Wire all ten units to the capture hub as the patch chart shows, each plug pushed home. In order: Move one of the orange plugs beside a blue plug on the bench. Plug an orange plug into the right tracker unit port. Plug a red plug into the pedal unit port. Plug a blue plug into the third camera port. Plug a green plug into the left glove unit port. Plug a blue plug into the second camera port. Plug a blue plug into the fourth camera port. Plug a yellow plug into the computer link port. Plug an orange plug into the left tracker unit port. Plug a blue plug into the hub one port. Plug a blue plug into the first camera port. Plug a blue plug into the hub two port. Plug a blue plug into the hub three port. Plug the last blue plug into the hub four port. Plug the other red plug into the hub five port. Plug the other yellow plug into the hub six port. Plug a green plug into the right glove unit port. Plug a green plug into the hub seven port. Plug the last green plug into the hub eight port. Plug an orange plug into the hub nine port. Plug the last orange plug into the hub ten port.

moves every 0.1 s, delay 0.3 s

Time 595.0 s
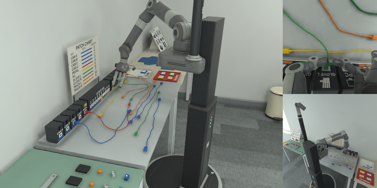C523 R460690749484599494482491402016t500479658i530624657m500519660r470623658e526542734

R509486450500483499500
R509490442500481499500
R510491442500481499500
R511491442500481499500
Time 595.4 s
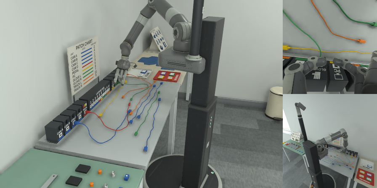C523 R464682736485599492497492400016t500479658i530625657m500519660r470624657e526531730

R511492442500481499500
R510494442500481499500
R510496442500481499500
R510498441500481499500
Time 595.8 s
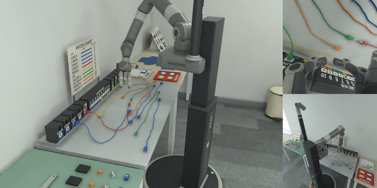C523 R469678710488599489526493404016t500480658i530625657m500519660r470624657e520521721

R510500442500481499500
R510502445500482499500
R509502448500483500500
R509503450500483500500
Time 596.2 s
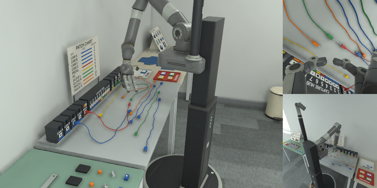C523 R473677684493599487553493416016t500480658i530625657m500519660r470624657e507515705

R508504452501484499500
R508505453501485499500
R508505453500485500500
R509506453500484500500e484504446
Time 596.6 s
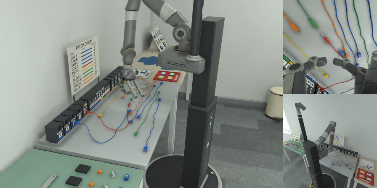C523 R478679661497599487573493432016t500480658i530625657m500519660r470625657e494513682

R510507450501483500500e487506444
R509508447501482500500e491507440
R508508448501483500500e495507442
R508508452501484500500e499508450
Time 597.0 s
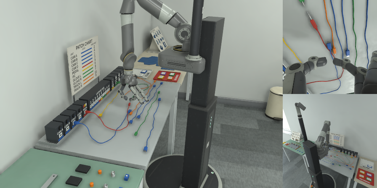C523 R482682639500599487588494453016t500480658i530625657m500519660r470625657e487515657

R507507461500487500500e501507460
R506505470500490500500
R504503479500493500500
R502502487500496500500
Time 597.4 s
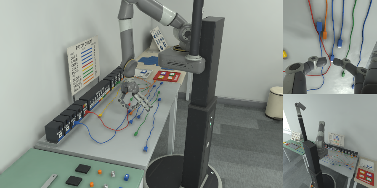C523 R486685618503599488597494475016t500480658i530625657m500519660r470625657e486518634

R501501493499498500500
R500501497499499500500
hold
hold
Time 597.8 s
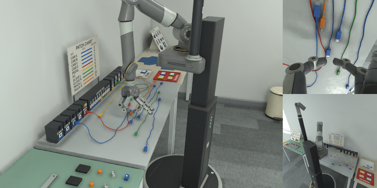C523 R487686611504599489598494483016t500480658i530625657m500519660r470625657e487519628

R502509506500502500500
R503519512500505500500
R503527512500506500500
R502530509501505500500
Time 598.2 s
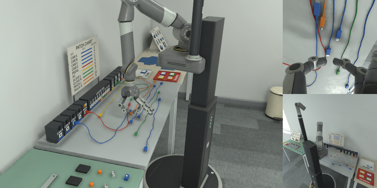C523 R487688612504599488598494482016t500480658i530625657m500519660r470625657e486521627

R501524505
R500515501500501501500
R500508499
R500504498
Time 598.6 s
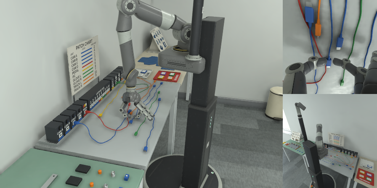C523 R488700616504599489597493475016t500480658i530625657m500519660r470625657e482533621

R500502499
R500501500
R500501500
Rt500499501
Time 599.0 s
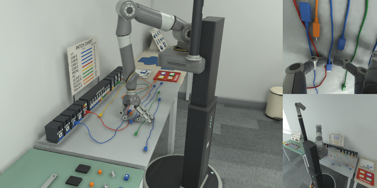C523 R488703616503599489597494475016t500480657i530625657m500519660r470625657e481535619

hold
hold
Rt500504501m500495500
hold
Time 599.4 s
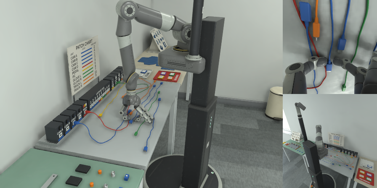C523 R488703616503599489597494475016t500480657i530625657m500519660r470625657e482536618

Rt500505500m500495500
Rt500505500m500495500
Rm500495500
Rt500504500m500495500
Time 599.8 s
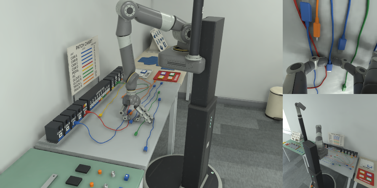C523 R488703616503599489597495475009t500482658i530625657m500514660r470625657e482535618

Rt500505500m500495500
Rt500505499m500498500
Rt500502498m500497498
Rt500504497i500497503m500494496r500498502
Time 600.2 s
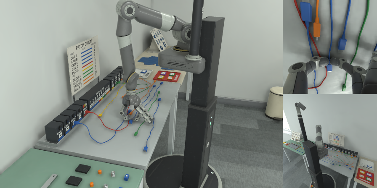C523 R488703616503599489597495475001t500485659i530625657m500509661r470625657e482535618

R501495499i500494505r500495504
R501483499i500493506m500494497r500493506
R498474491499502500500i500494505r500494505
R493469476498505500500t500503498i500493506r500492506
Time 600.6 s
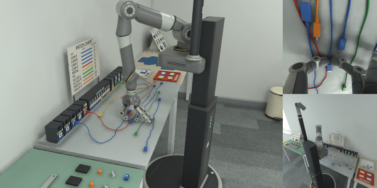C523 R488702615503599489597494475000t500486658i530622659m500509660r470623659e482534619

R488469461497508500500m500495498
R484474451496510501500i500497502r500494504
R483477446496511501500i500499501m500494497r500494504
R483478445496511501500r500494504
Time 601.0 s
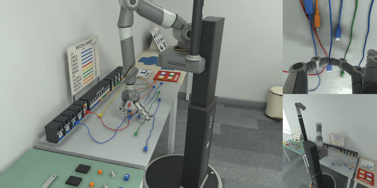C523 R485689605501599486594494468000t500486658i530614666m500509660r470614666e487522623

R482478446496511502500r500495503
R483477445496511502500
R483477445495512502500i500503498r500499500
R483478446495512503500r500501499
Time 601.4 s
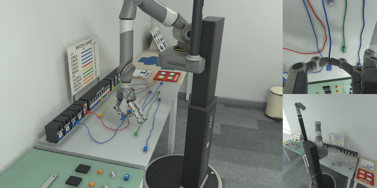C523 R477679581496598480588494452000t500486658i530611668m500509660r470607670e492516619

R483478446496511503500
R483477445497511503500
R483477446496511503500
R483477446496511503500
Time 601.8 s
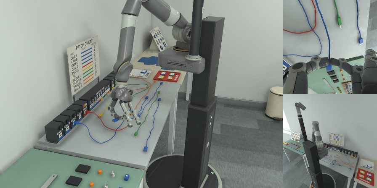C523 R470669556489596475578493437000t500486658i530614666m500509660r470606670e500513610

R480479448497513503500e526504466
R476481451498517503500e527508463
R473491469499521501500
R467508503500525497500
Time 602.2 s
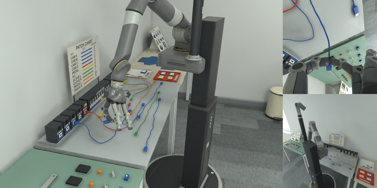C523 R461659532480594474565492424000t500486658i530614666m500509660r470607670e509513597

R466521531501525494500
R468525542501523494500
R472526544501522493500
R474526544500522493500t500504498i500499500m500493497r500498501
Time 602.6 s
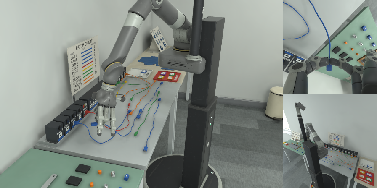C523 R448661530477596482533491406000t500486658i530614666m500508660r470607670e510521589

R472526544499521493500t500505497i500498501m500493496r500496503
R472527544498520493500i500496503m500492496r500493504
R470527540498518494500i500492505r500492504
R466527533498513495500
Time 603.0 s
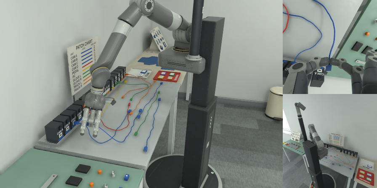C523 R435673549483598490498489401000t500486658i530613667m500508660r470605671e498529595

R467524524499508497500i500496502r500495502
R472518515499504499500i500495503e486527507
R480511508i500494503e492520502
R488507504500500501500e495512503
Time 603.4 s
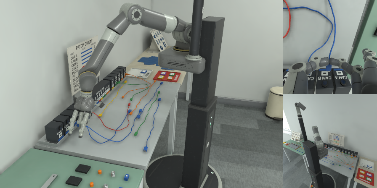C523 R421685564489599491476488404000t500486658i530605672m500508660r470597675e486543603

R493504503
R496502502i500496501r500499501
hold
Ri500496501
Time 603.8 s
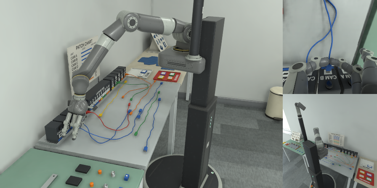C523 R414688566489599491475488404000t500486658i530599675m500508660r470596675e483549605

hold
hold
hold
R498501500499500499500
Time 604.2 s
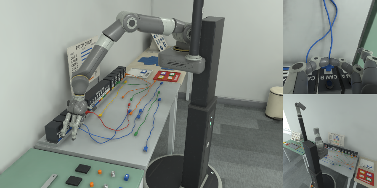C523 R414689567488599490475488404000t500486658i530594676m500508660r470595676e483549605

R496502501498499499500
R496502502498499499500
R496502502
R497503501499500499500
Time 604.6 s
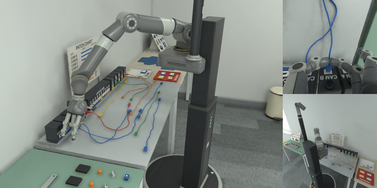C523 R413689567489599489476487404000t500486658i530594676m500508660r470595676e482551606

R497504501
R497503501
R497502500
R497501500501500500500
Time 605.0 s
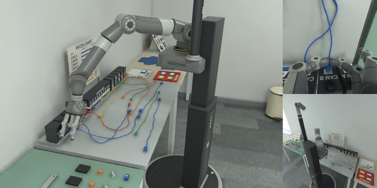C523 R411691567490599488476486404000t500486658i530594676m500508660r470595676e481553608

R497499501502500500500
R497499501503500502500
R497499502503500504500
R496499502504500505500
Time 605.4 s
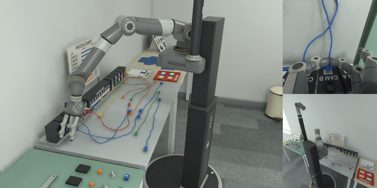C523 R411691567491599489476487404000t500486658i530594676m500508660r470595676e481555607

R495499502505499504500
R493499502502497503500
R492499504499496503500
R491498505498496502500
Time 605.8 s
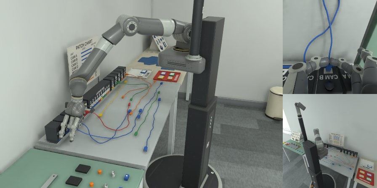C523 R410691567486599495477491403000t500486658i530594676m500508660r470595676e484554602

R490497504499496501500
R490497503
R492499503
hold
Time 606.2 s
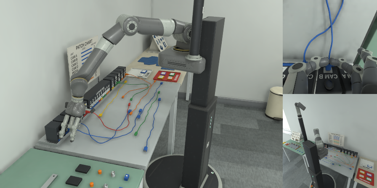C523 R409691568484598492483489402000t500486659i530594676m500508660r470595676e482554605

R492498503500499501500
hold
hold
R497498501i500502500r500501499
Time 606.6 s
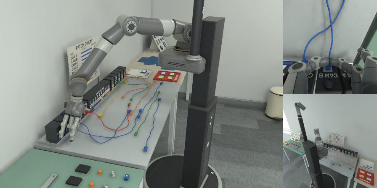C523 R409691568484598492483489402000t500486659i530594676m500508660r470595676e482554605

R500498499t500502498i500510496m500498497r500510495
R501499499t500497499i500518490m500506499r500520488
Rt500494500i500524484m500510500r500526483
Rt500493500i500521485m500511501
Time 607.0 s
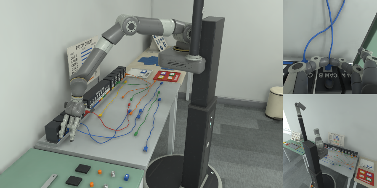C523 R409691568484598492483489402000t500485659i530598675m500508660r470597675e482553605

R501497501t500494500m500506501r500511491
R507487502500498500500t500497500i500506495r500505496
R515476506500495500500t500499500
R530478519501488499500t500501500
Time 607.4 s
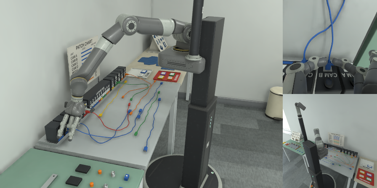C523 R409691568484598492484489402016t500479658i530623659m500518660r470622659e483552605

R544486530501482499500t500501500
R551489535501479499500
R553489536501478498500
R554492536501477498500
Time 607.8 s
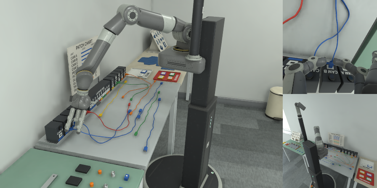C523 R421682576485598490501490401016t500479658i530624657m500519660r470625657e484536612

R554496536501477498500
R554500536501478498500
R554502536501477499500
R554504536502477499500
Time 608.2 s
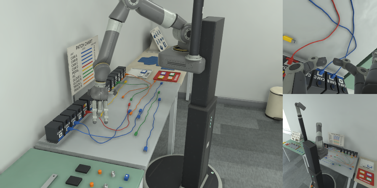C523 R445679592490599487535491407016t500479658i530625657m500519660r470625657e486521626

R553506536502478499500
R552508536501478499500
R552509536501478499500
R549509533501480499500e498504498
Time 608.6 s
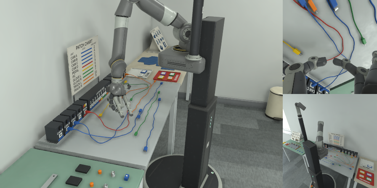C523 R469680608495599487566493425016t500479658i530625657m500519660r470625657e488515634

R544509528502482499500e497507493
R534508523502486500500e497508489
R526506518501489500500e497508488
R518504512501492499500e498506491
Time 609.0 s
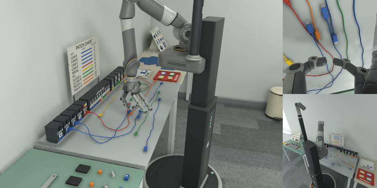C523 R491684623500599487586494450016t500479658i530625657m500519660r470625657e487517634

R510502507500496500500e499504494
R505501504500498500500e500502497
R503501502e500501498
Re500501499
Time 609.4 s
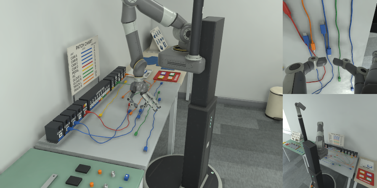C523 R499686629501599488592494461016t500479658i530625657m500519660r470625657e486520630

hold
hold
R501509503500497500500m500498499
R501519506500495500500t500503499i500497503m500495498r500498502
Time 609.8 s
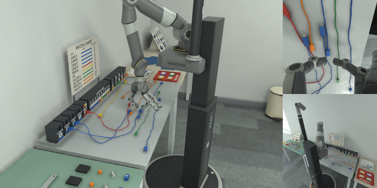C523 R500686629501599488592494462016t500479658i530625657m500519660r470625657e486520629

R501525507500494500500t500501499i500500501m500499499r500499500
R501527506500495500500t500503499i500497503m500497499r500498501
R501521504501497500500t500501500i500501499m500501501r500502498
R500513501t500500501r500503497
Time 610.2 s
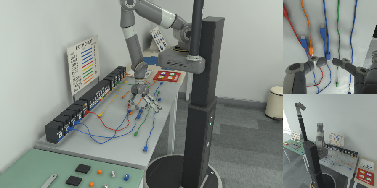C523 R500694631502599488594494468012t500480657i530624658m500516659r470623658e482528627

R501508500i500504496r500503497
R500505500r500505496
Rr500503497
R501501500i500504496
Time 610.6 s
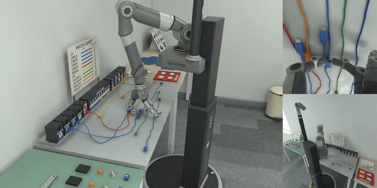C523 R501701632503599489595494470012t500481658i530622660m500516660r470620661e479537624

R504500499r500505496
R507500498r500505496
R508500497
R507501498r500503497
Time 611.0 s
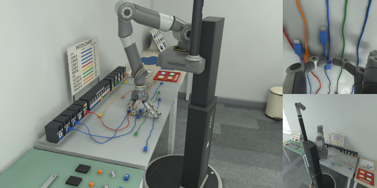C523 R501701632503599489595494470012t500481658i530622660m500516660r470619662e479537623

R502503499
R498505501
Rr500501499
hold
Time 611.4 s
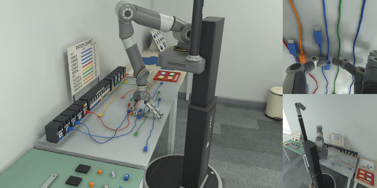C523 R504702631503599489595494470012t500481658i530622660m500516660r470624658e479539621

hold
Rt500503501i500503497m500496500
Rt500504501
Rm500495500
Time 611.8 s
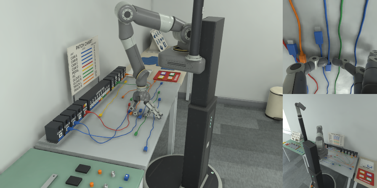C523 R503703631503599489595494470011t500482657i530622660m500516660r470624657e479540621

Rt500504500m500495500
Rt500504500m500495500
Rt500504500m500495500
R501499500t500499500m500499500
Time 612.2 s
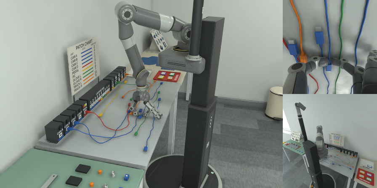C523 R503703632502599489595494470003t500485658i530621660m500511660r470624657e479539621

R499490499t500502499i500503497m500497498r500499501
R497480495499501500500t500504498i500500499m500494497r500494505
R493475479499504500500i500497502m500494497r500493506
R490477462498507500500t500504497i500496503m500493496r500492506
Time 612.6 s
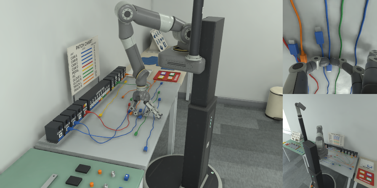C523 R503701631503599489595494470000t500486658i530621661m500509660r470624657e480537622

R485484449498509500500t500505497i500497503r500492506
R482491443498510501500i500498502m500492495r500492506
R481494441497510501500i500498501r500492505
R481494440497511501500i500497502r500492505
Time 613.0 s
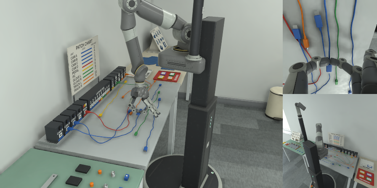C523 R498691616501599486592494461000t500487658i530612667m500508660r470615664e486525620

R482494441497511501500i500498502r500492505
R483493441497510502500r500492505
R482493440497511502500i500501499r500492505
R481493440497511502500i500499501r500493503
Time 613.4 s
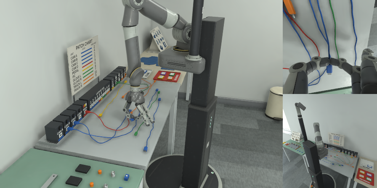C523 R490689589497598483584493446000t500487658i530607671m500508660r470606671e493522610

R481493441498511502500i500496502r500496502
R482494441498510502500
R482494441497510502500i500499501r500498501
R481493442498511502500i500497502
